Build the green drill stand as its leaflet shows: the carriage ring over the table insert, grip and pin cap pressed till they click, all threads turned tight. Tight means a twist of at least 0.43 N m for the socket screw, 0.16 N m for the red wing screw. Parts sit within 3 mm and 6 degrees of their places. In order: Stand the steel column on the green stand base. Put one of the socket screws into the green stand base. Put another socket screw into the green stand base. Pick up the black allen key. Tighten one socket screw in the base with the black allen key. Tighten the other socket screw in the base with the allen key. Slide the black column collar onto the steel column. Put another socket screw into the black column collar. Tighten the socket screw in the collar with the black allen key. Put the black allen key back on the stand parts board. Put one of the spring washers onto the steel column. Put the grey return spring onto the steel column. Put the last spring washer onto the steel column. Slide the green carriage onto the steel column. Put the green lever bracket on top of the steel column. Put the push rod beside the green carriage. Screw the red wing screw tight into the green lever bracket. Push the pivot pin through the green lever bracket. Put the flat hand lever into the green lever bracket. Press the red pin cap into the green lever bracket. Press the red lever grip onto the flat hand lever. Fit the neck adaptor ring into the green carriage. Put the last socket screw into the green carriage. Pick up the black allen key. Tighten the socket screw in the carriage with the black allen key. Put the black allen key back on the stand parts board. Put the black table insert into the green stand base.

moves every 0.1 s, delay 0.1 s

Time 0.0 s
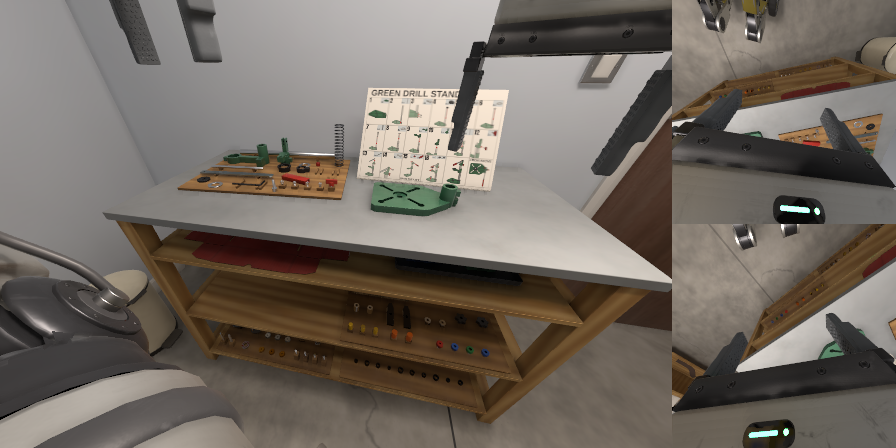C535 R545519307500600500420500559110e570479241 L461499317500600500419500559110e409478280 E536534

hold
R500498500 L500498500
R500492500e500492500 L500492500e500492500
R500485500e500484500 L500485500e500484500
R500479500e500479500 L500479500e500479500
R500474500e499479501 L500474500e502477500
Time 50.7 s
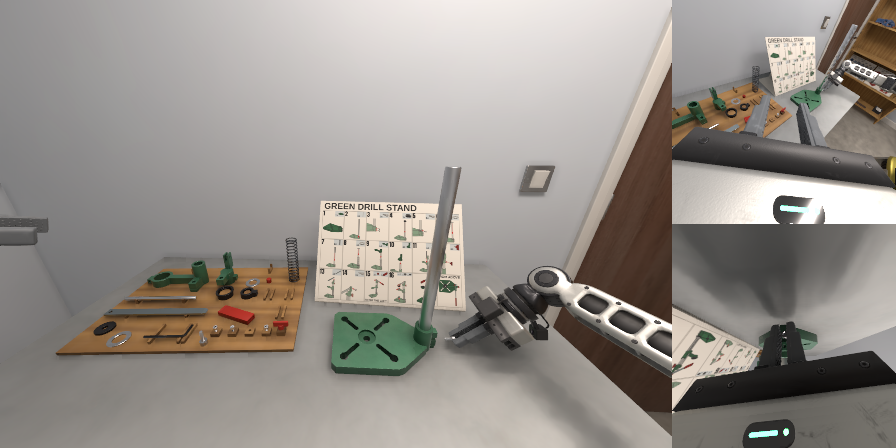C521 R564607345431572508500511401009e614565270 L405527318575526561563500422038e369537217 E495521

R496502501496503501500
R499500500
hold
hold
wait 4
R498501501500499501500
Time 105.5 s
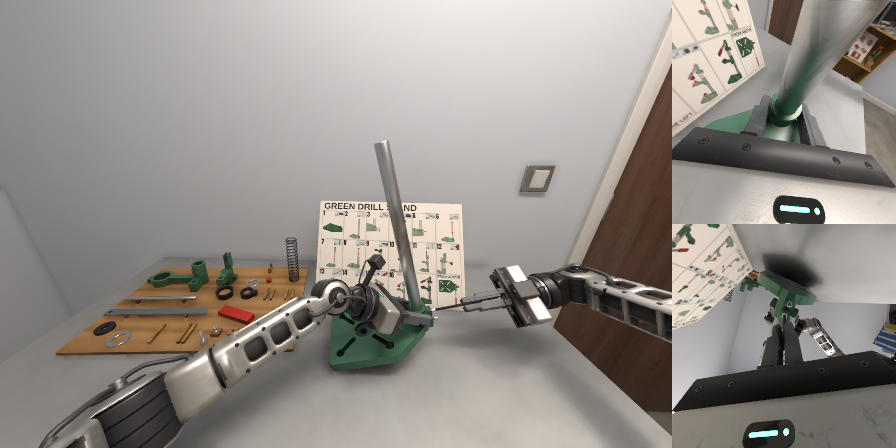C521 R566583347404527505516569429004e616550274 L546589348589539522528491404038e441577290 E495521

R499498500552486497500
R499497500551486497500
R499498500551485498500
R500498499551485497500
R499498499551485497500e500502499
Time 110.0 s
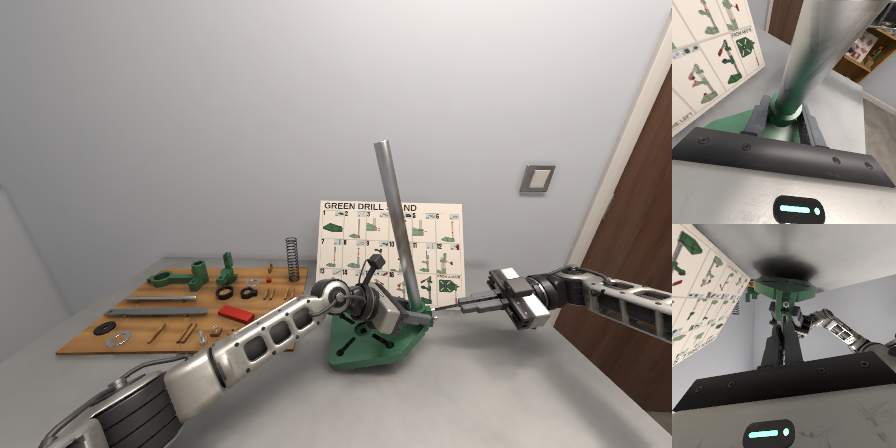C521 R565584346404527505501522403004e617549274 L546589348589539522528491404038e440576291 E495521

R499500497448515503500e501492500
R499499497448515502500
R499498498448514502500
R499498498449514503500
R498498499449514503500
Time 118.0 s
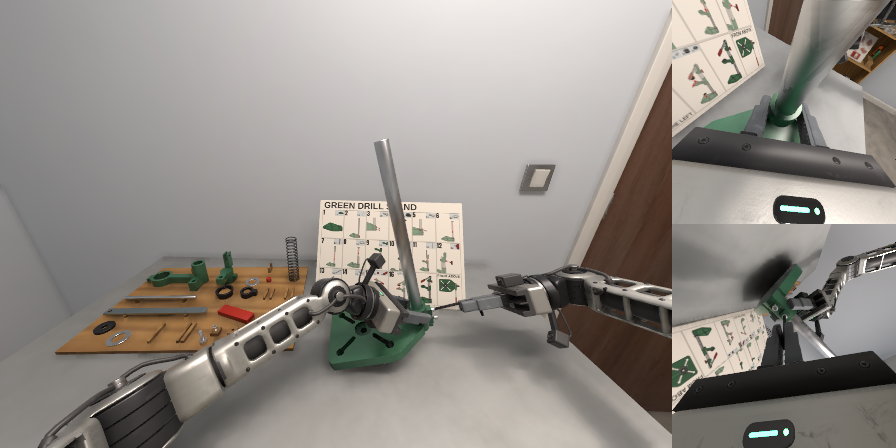C521 R564583345404527505482451415004e617546274 L546589348589539522528491404038e440576291 E495521

R505498500525493498500
R502499501542488498500
R500500502550486498500
R500500502552486497500
R500499501552486497500e499502502
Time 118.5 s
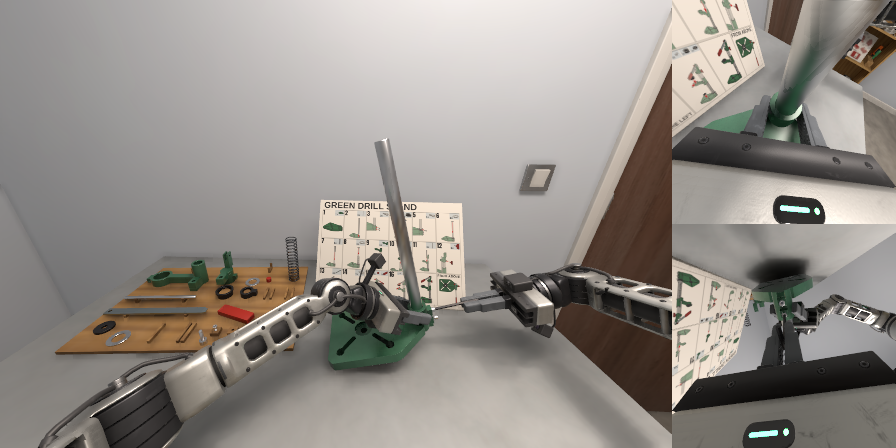C521 R566583346404528505501522402004e617548273 L546589348589539522528491404038e441576291 E495521

R500498501552485497500
R500498501552485497500
R499499501552485497500
R499498500552486498500
R499498500551486498500
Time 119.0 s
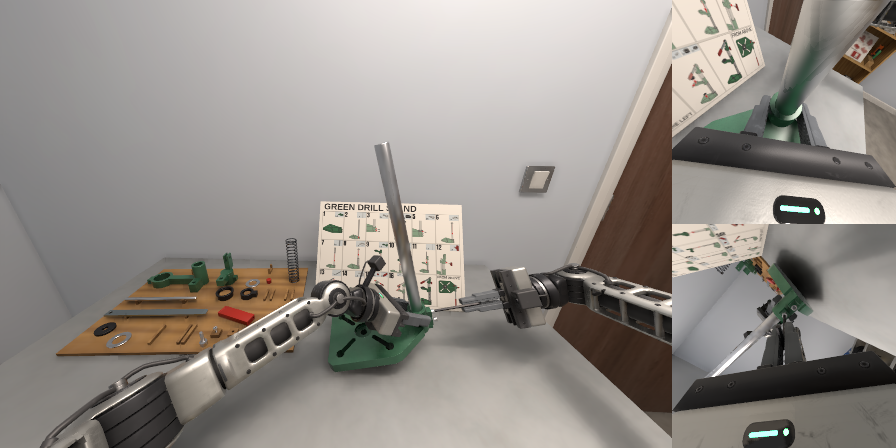C521 R566583347404527505524591466004e616552273 L546590348589539522528491404038e441577290 E495521

R500498500551485497500
R499497500548486497500
R496499499531491499500
R494501499510497500500
R496501500493502500500
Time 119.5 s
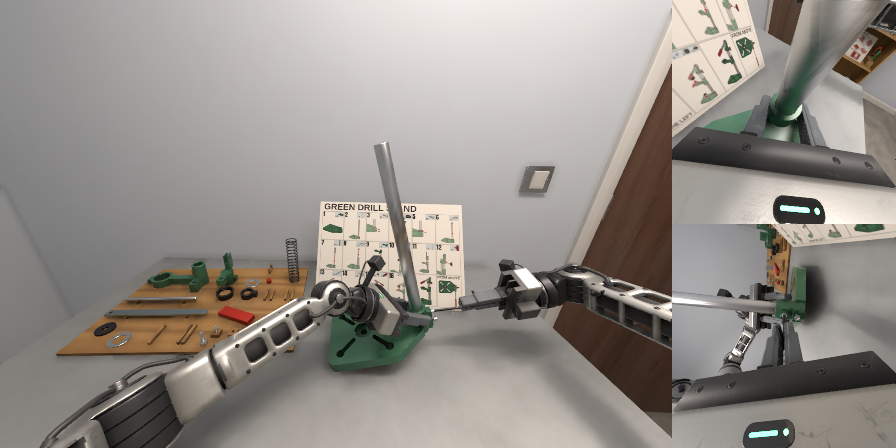C521 R565583347404527505527591532004e616554273 L546590348589539522528491404038e441577290 E495521

R497501500482505501500
R497501500476507501500e501494500
R497501500475507501500
R499500500483505501500
hold
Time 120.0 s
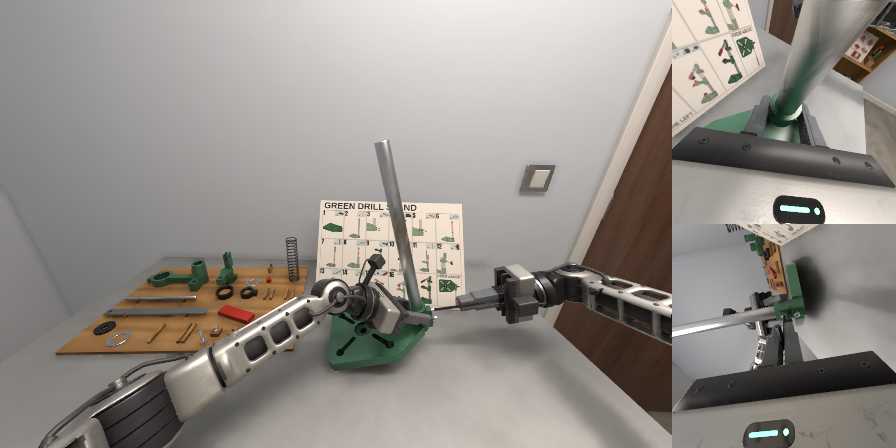C521 R564583347404528505528596498004e616551273 L546589348589539522528491404038e441576291 E495521

hold
R499500499488504500500
R500500499477507501500
R499500499473508502500
R500501500474507502500
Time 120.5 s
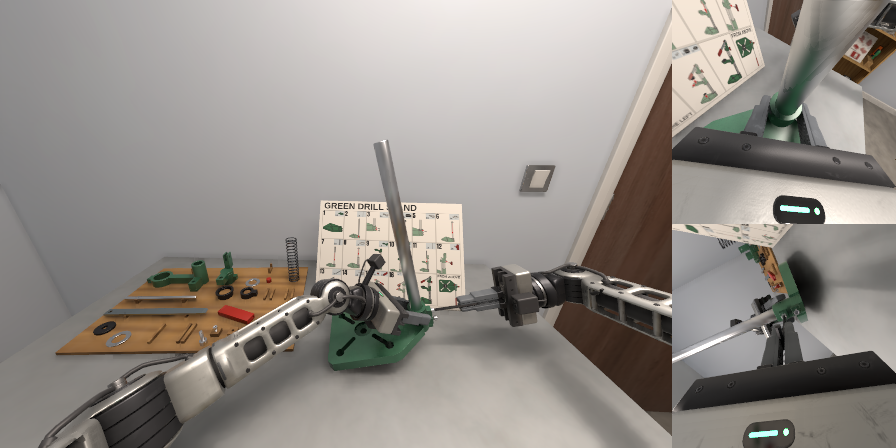C521 R564583347404527505525592469004e616551274 L546589348590539522528491404038e440577291 E495521

R499500500483505501500
hold
hold
hold
R500499500505500500500
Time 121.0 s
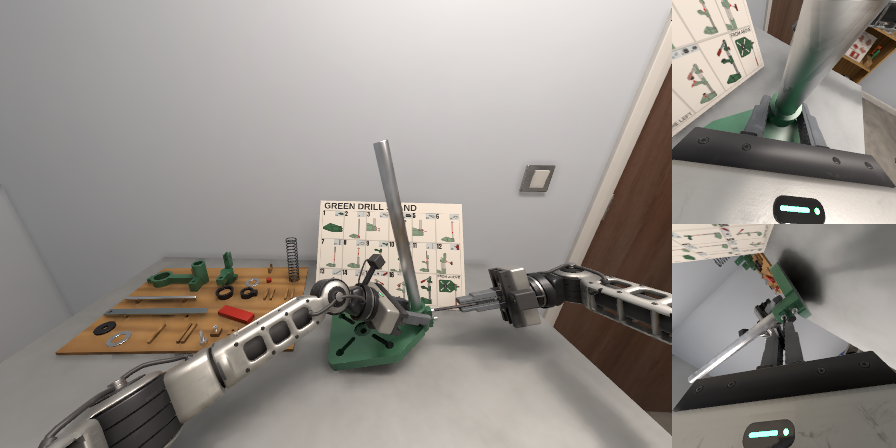C521 R564583347404528504523587456005e616551274 L546589348590539522527491404038e440577291 E495521

R500498500511498500500
R501498500513497500500
R503498499512497500500
R507497499508498500500
R512496498
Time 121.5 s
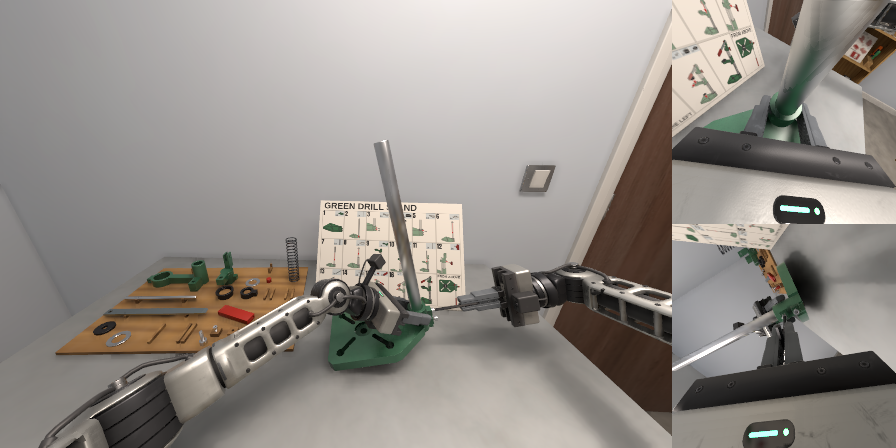C521 R566582347404527505525593475004e617551273 L546589348589539522528491404038e441576291 E495521

R515498499501499500500
R516501499502499500500
R515507498504499500500
R514512498507498500500
R507509499518495499500
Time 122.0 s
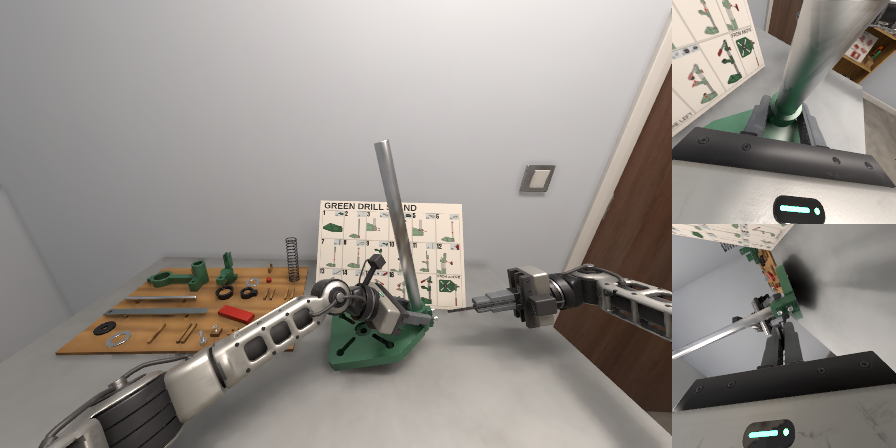C521 R574585346404527505526595482004e616552274 L546589348589539522528491404038e441576291 E495521

R501503499529492498500
R498499499535490498500
R498498499536490498500
R498499499536490498500e501499499
R498498499536490498500
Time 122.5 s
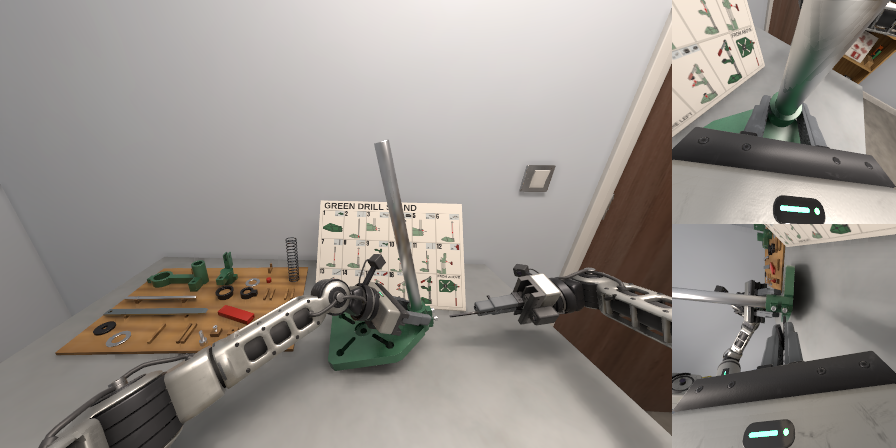C521 R574585346404527505527589537004e616554273 L546589348589539522528491404038e441576291 E495521

R498498499536490498500
R498499499536490498500
R498500499536490498500
R498500498537489498500
R498499498537489498500
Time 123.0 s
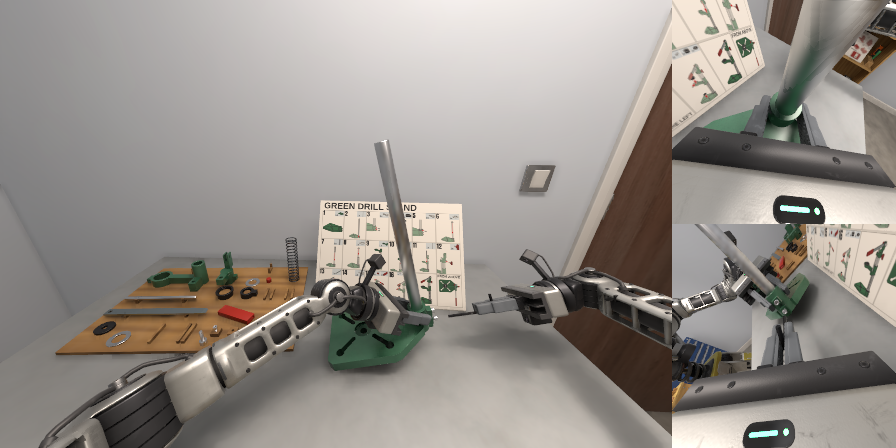C521 R573585346404527505516537592004e616555272 L546589348589539522528491404038e441576291 E495521

R498499498536490498500
R498500498536490498500
R499500498536490498500
R499500498536490498500
R498500499536489498500e499502500
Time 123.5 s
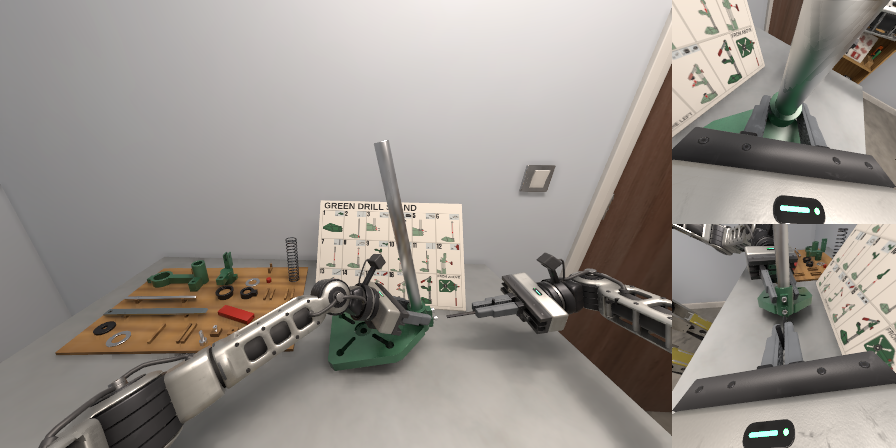C521 R572585345404528506497471596004e617557271 L546589348589539522528491404038e441576291 E495521

R498501499536489498500
R498501499534490499500
R495502498521494499500
R491501499
R493501500501500500500
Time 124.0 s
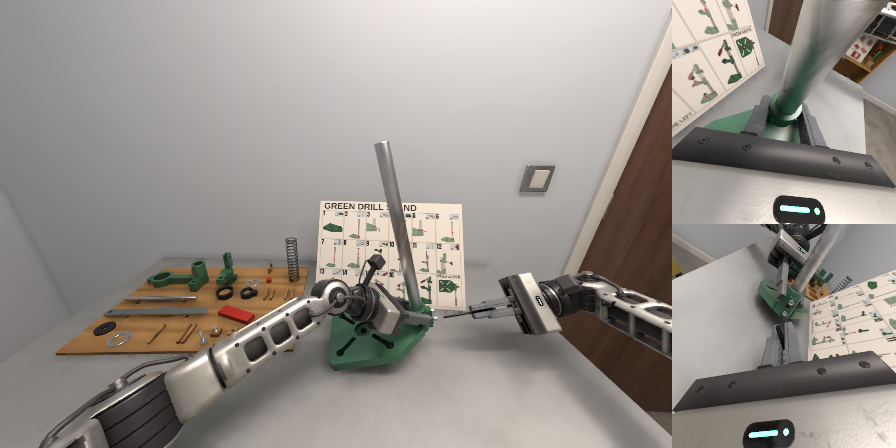C521 R570586344404527505484432572004e616559271 L546589348589539522528491404038e441577291 E495521

hold
R499500500
hold
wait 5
R499500499
R497500499501501499500
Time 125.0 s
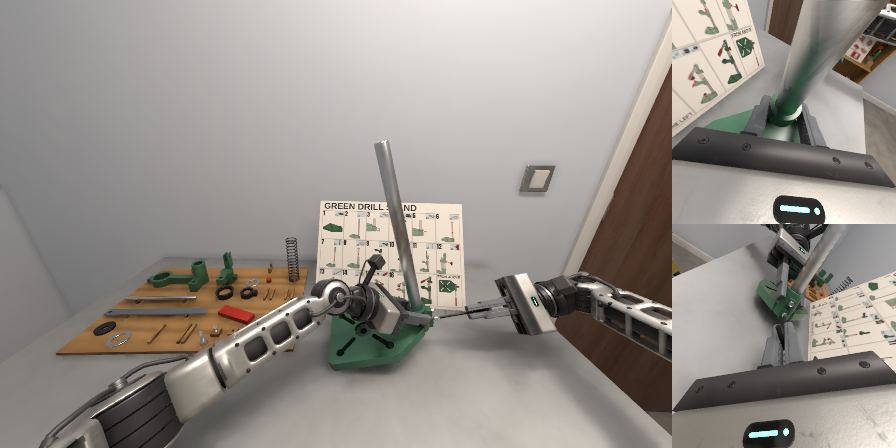C521 R569587345404527505485432572004e616559271 L546589348589539522528491404038e441577291 E495521

R495500499
R494500499499501500500
R496500500491503501500
R498500500482505502500
R498499501476506502500
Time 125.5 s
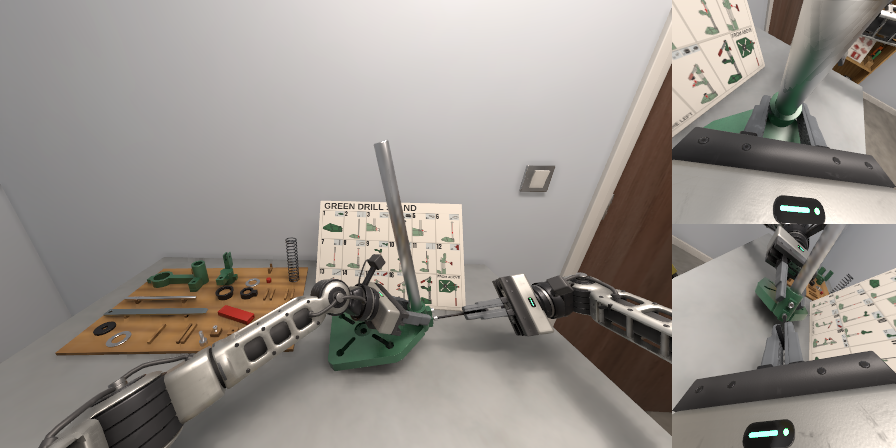C521 R567587345404528507486436575004e617559270 L546589348589539522528491404038e440577291 E495521

R498499501476507502500
R498499500484505501500
hold
hold
hold
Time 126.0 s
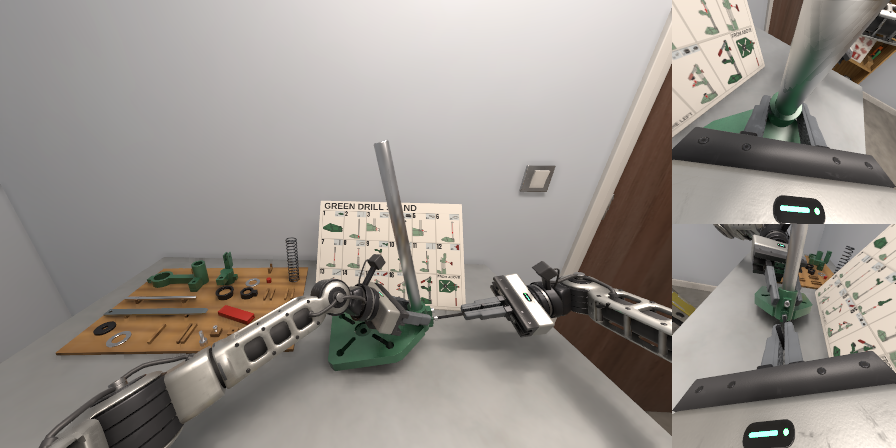C521 R566587345404528507495462592004e617558270 L546589348589539522528491404038e441577291 E495521

R500499500484504501500e500495503
R500499501467509502500
R500499502460512503500
R500499502459512503500
R500500502460512503500
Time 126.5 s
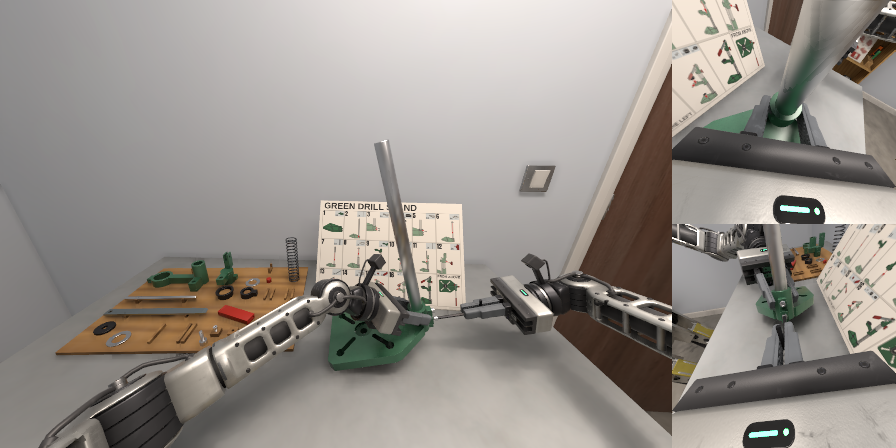C521 R566587345404528506506500600004e617556271 L546589348589539522528491404038e441577291 E495521

R500500502460512503500
R500500502460512503500
R500500502460512502500
R501501501460512502500
R501501501460512503500e500493503
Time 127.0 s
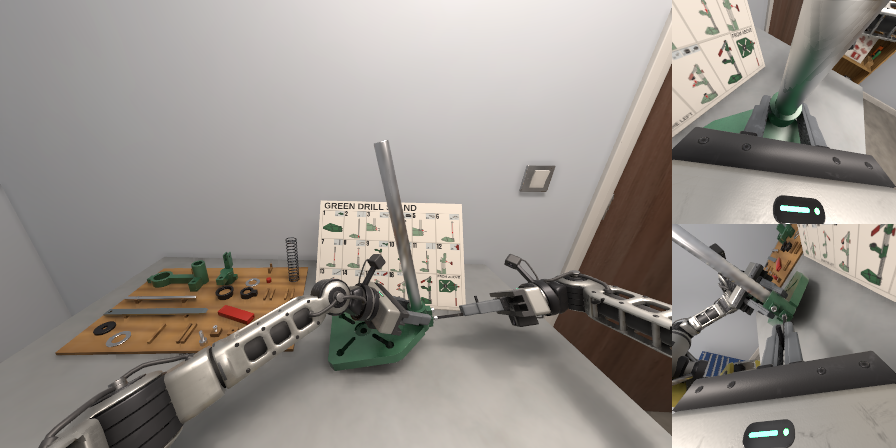C521 R567587347404528506525573563004e616555273 L546589348589539523528491404038e441577291 E495521

R501502501459512503500
R501501500459512502500
R501501500460512502500
R501502500460512502500
R501502500460512503500
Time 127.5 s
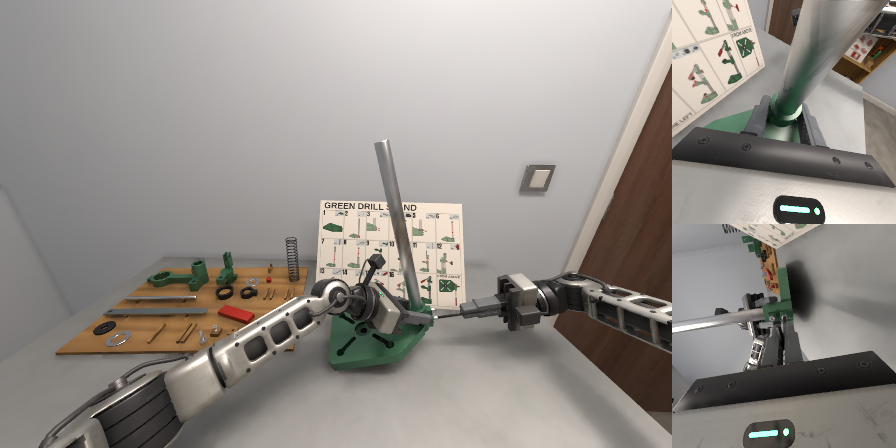C521 R567588347404528506528596497004e616553274 L546589348589539522528491404038e441576291 E495521

R501502499460512503500
R500501499460512502500
R500501498459512502500
R500501498459512502500
R500501498460512502500
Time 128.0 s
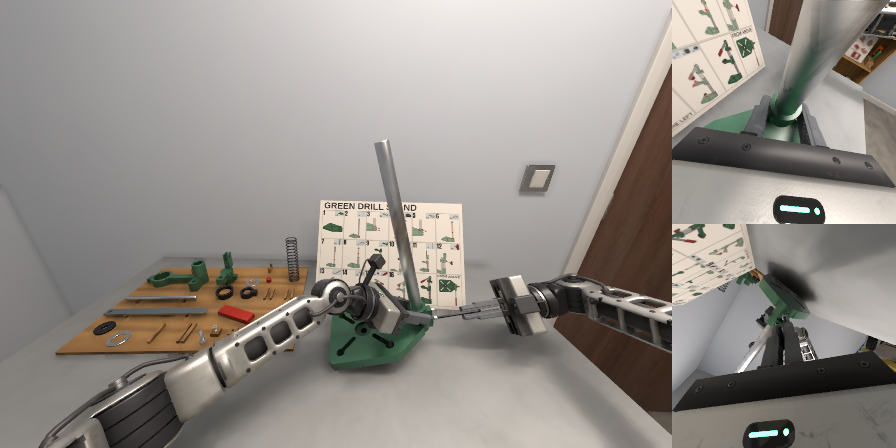C521 R567589347404527506514567427004e616552274 L546589348589539523528491404038e441576291 E495521

R500500498460512502500
R500500497459512503500e501493501
R500500497459512503500
R500500498460511502500
R500499498460511502500
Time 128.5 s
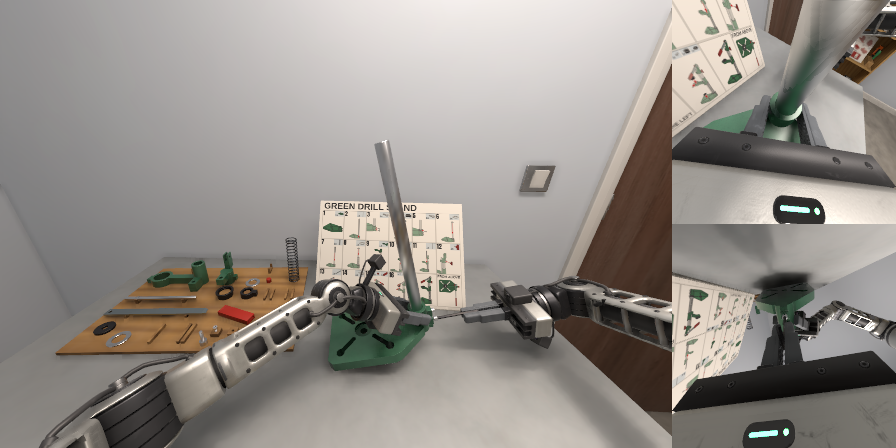C521 R567590345404527507492498400004e616549274 L546589348589539522528491404038e441577291 E495521

R500499498460512502500
R499498498460512503500
R499499498459512503500
R499498498459511503500
R499498498460511502500
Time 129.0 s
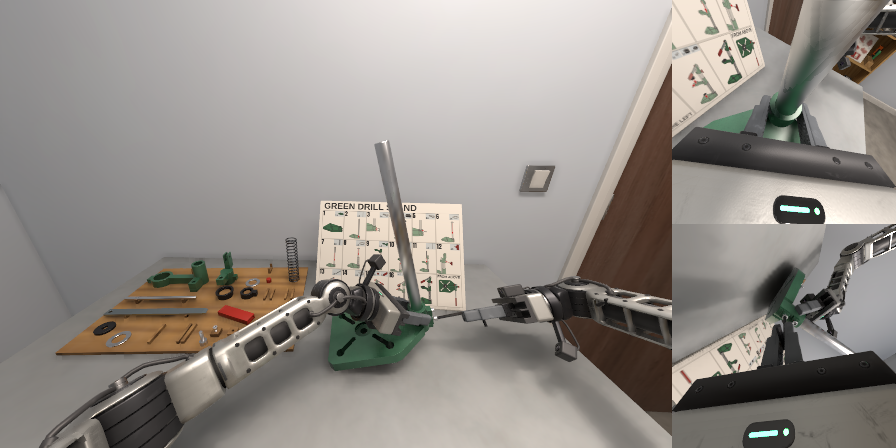C521 R567589344404528507475430432004e617547274 L546589348589539522528491404038e441577291 E495521

R499498498460512502500
R499498499462511503500e500494501
R499498499476507502500
hold
R500499500499500500500
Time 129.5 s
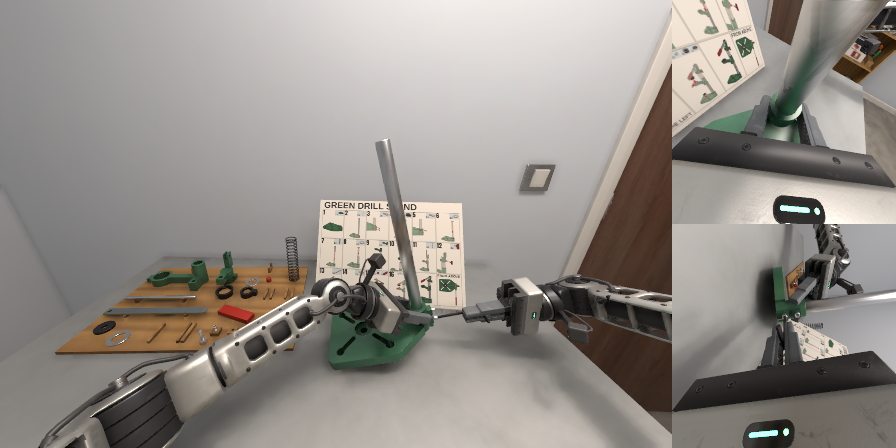C521 R567588344404528507472404494004e617544274 L546589348589539522528491404038e441576291 E495521

R500500500
hold
R500499499
R503499499503499500500
R506498499508498499500
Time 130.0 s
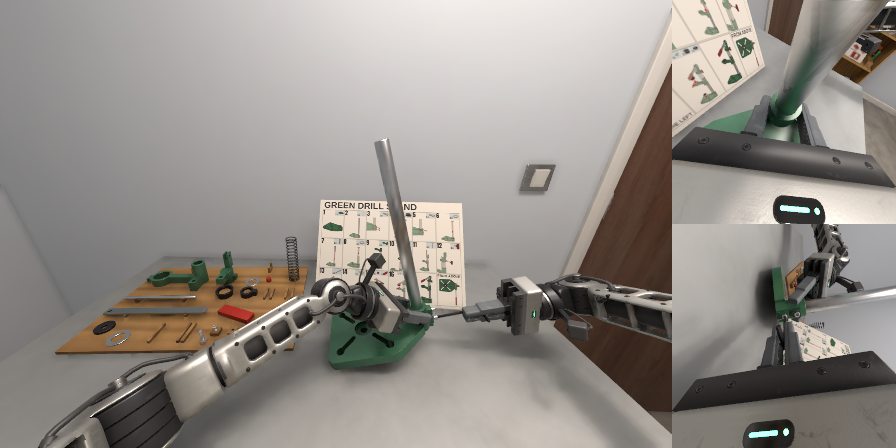C521 R567587344404527506472404494004e617544274 L546589348590539522528491404038e441576291 E495521

R505499499520494498500
R502500500533491498500
R500502501538489498500
R500502501539489497500
R500501501540489497500
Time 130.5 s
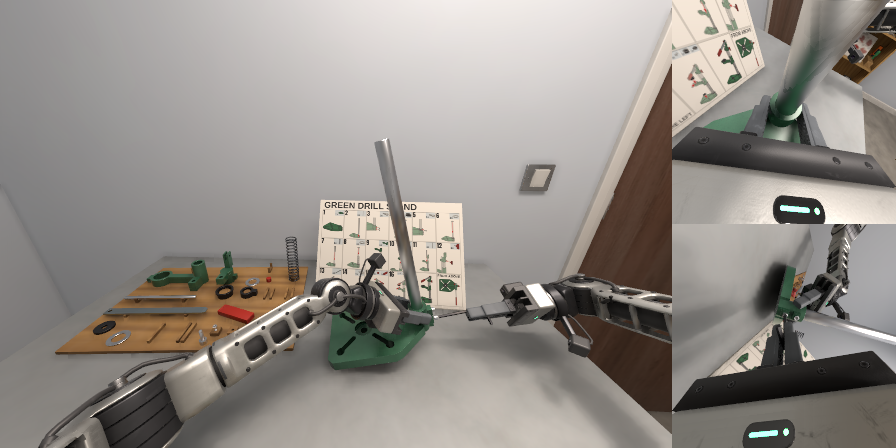C521 R568588344404528506474425439004e617546274 L546589348589539522528491404038e441576291 E495521

R500501501540489497500
R501501501539488498500e497502503
R500500501539488498500
R500499501540489497500
R500501502540489497500
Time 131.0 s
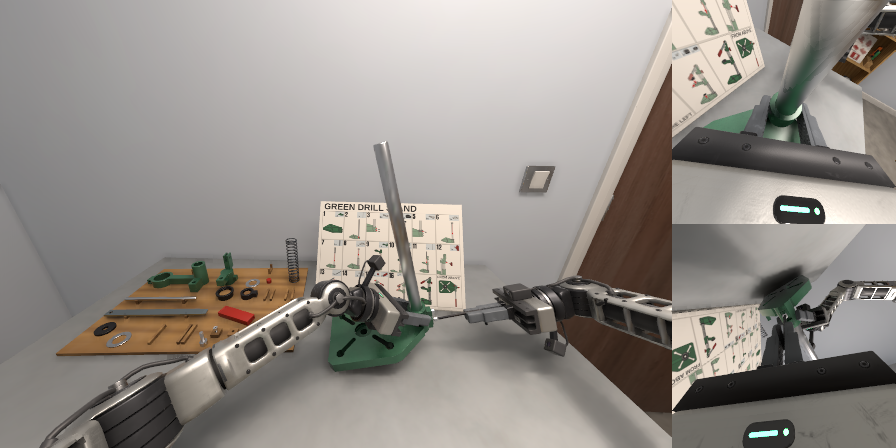C521 R569590345404528506488480403004e616549274 L546590348590538522528491404038e441577290 E495521

R500500502540489497500
R499499502539489497500
R500498501539489498500
R500498501540488498500
R499498501540489497500
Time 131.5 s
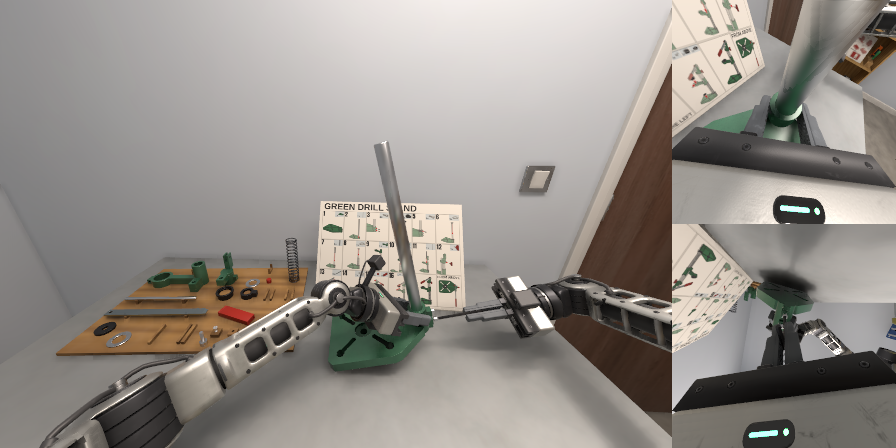C521 R569589346404528506509551415004e616551274 L546590348589539522528491404038e441577290 E495521

R499498501540489497500
R500498501539489498500
R499498501539488498500e499500500
R499497500540489497500
R500497500540489497500
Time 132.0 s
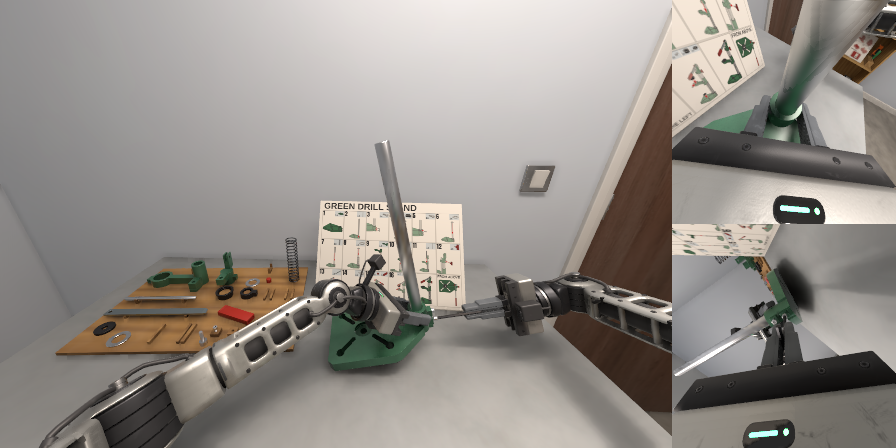C521 R568588347404528506525593475004e615552274 L546589348589539522528491404038e441576291 E495521

R500497499540489497500
R499498499539488498500
R499498498539488498500
R499498498540489498500
R499497498540489497500
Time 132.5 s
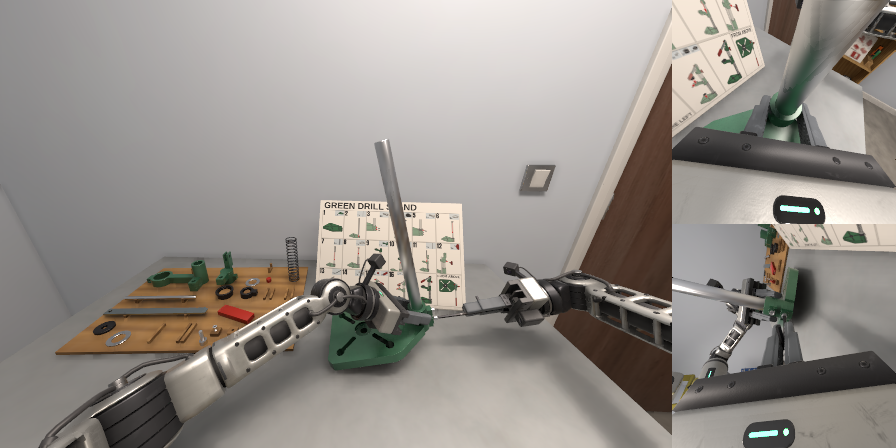C521 R568587347404527506526579556004e616554273 L546589348589539522528491404038e441576291 E495521

R499498498539489497500
R499498498539488498500
R500498498540488498500e500500499
R499499498540489497500
R499499497540489497500
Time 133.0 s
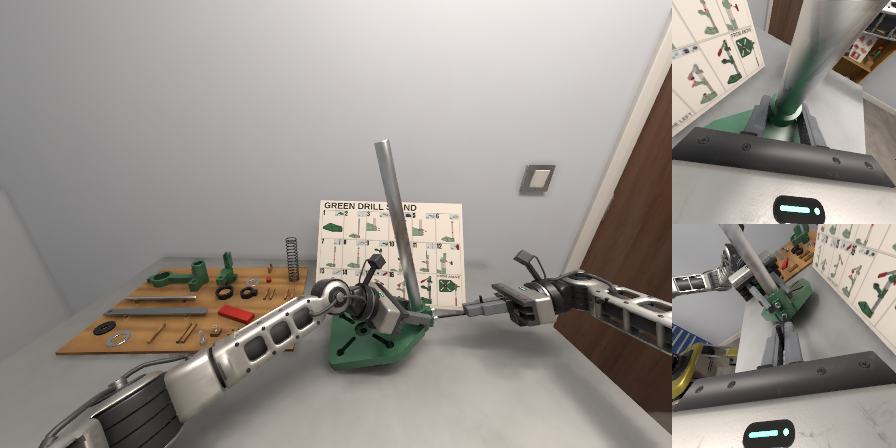C521 R568586346404528506513525596004e616556272 L546589348589539522528491404038e441577291 E495521

R500500497539489498500
R500499498539488498500
R500500498540488497500
R500501497540489497500
R500500497540489498500
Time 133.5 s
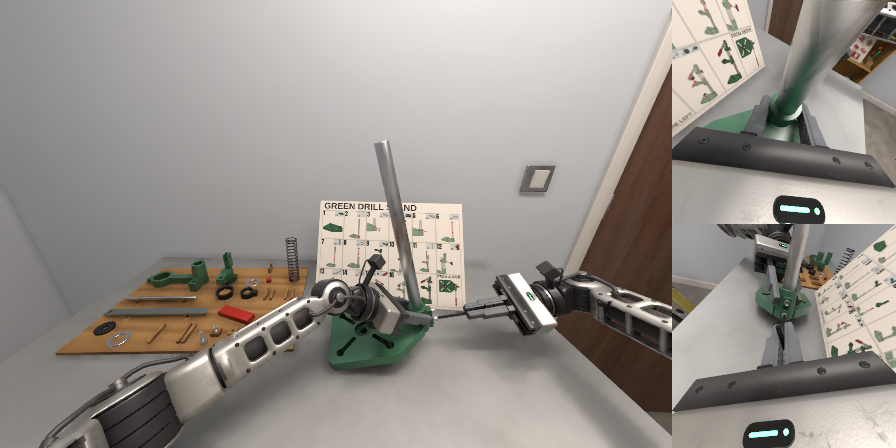C521 R568586345404528506492453588004e617558271 L546589348589539522528491404038e441577291 E495521

R500501498537489498500
R497501499523493498500
R495501500507498499500
R496500500492503500500e501496501
R498499500482505502500e500496501
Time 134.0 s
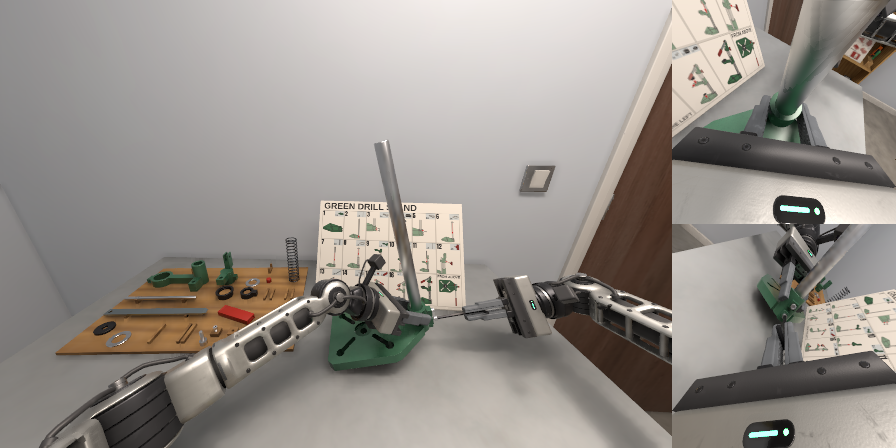C521 R567587344404528506482425563004e617559270 L546589348589539522528491404038e440577291 E495521

R498499500476507502500
R498499501475507502500
R498499500484504501500
hold
hold
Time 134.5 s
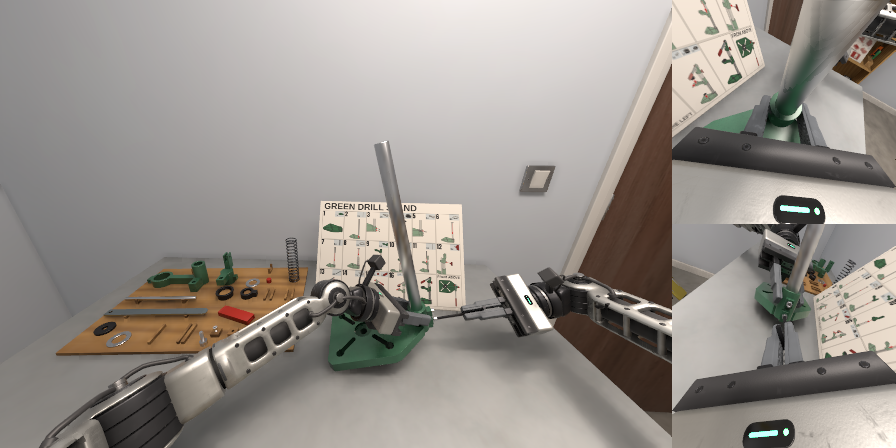C521 R566587345404528506490448585004e616558270 L546589348589539522528491404038e441577290 E495521

R500499500484505501500
R500499501467510502500
R500499502461511503500
R500499502461511503500
R500499502461511502500
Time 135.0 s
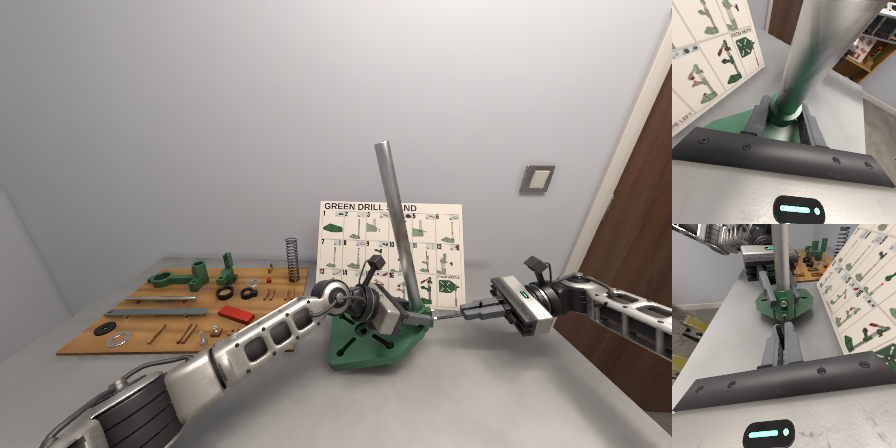C521 R566587345404527506504491600004e616558271 L546590348589539522528491404038e441577290 E495521

R500499502461512502500e501492503
R500500502461512503500
R500500502461512503500
R500500501461512503500
R500501501461512502500
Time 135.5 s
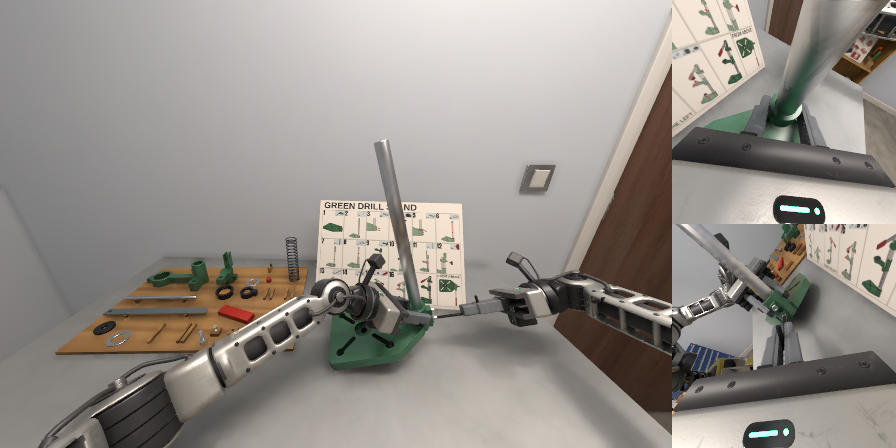C521 R566587346404528506522560577004e616555273 L546589348589539522528491404038e441576291 E495521

R500501501461511502500
R500501501461511503500
R500502501461512503500
R500501500461512502500
R500501500461512502500
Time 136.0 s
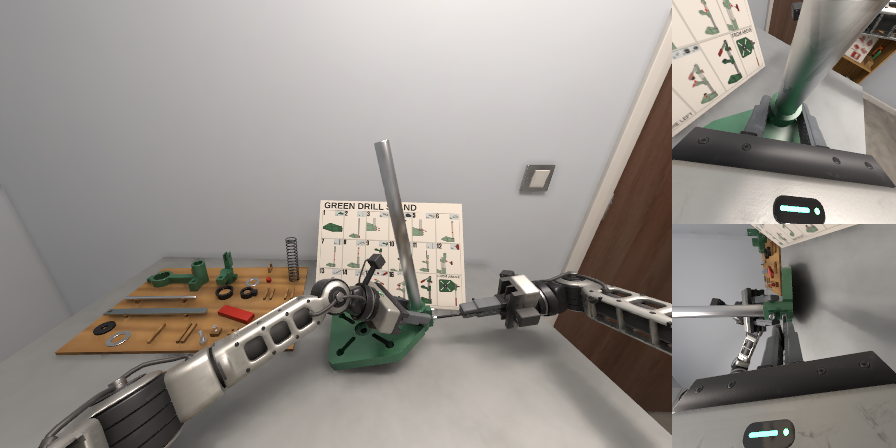C521 R567588347404527506528595511004e616554274 L546589348589539522528491404038e440576291 E495521

R500502500461512503500
R501502499461512503500
R500501499461511502500e500493502
R500501499461511502500
R500501499461512502500
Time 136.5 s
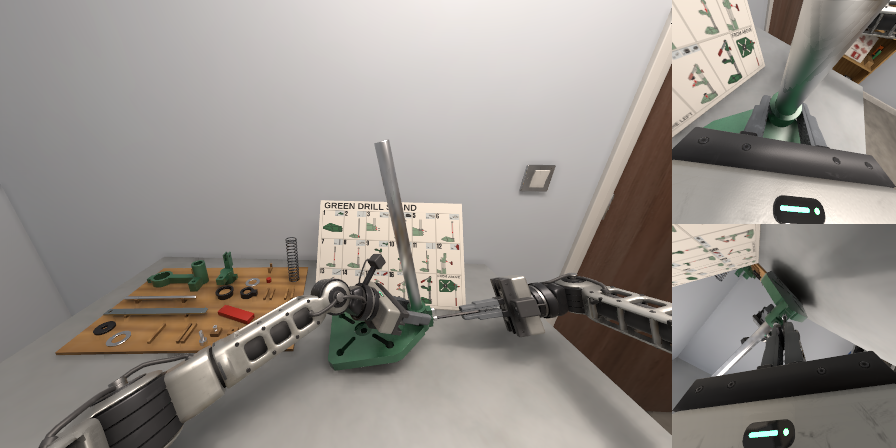C521 R567589347404528506517573434004e616551275 L546589348589539522528491404038e441576291 E495521

R500501498461512502500
R500501498461512503500
R500501498460511503500
R500500498460511502500
R500499497461511502500
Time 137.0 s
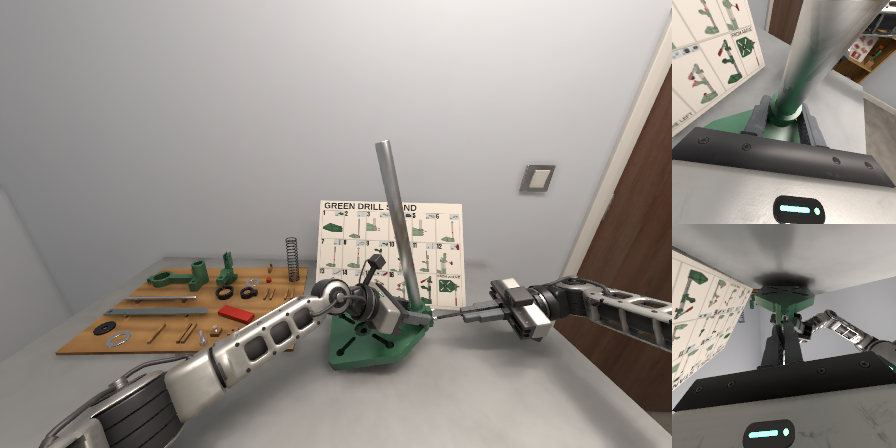C521 R567590346404527506498516401004e616550274 L546589348589539522528491404038e441576291 E495521

R500499497461512502500
R500500498461512503500
R499499498461511503500e500493501
R499499498461511502500
R499498498461511502500
